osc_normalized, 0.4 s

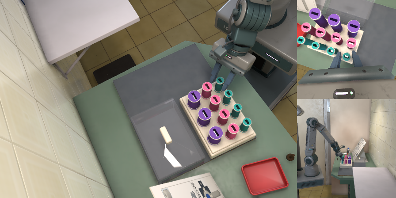R 429 90 107, 45 3 -89, 6 -100 0, 33. Camera 781 285 874, -20 -37 -91, -70 70 -13

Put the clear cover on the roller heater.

[0.017, -0.002, 0.137, 0.000, 0.000, 0.000, 0.40]
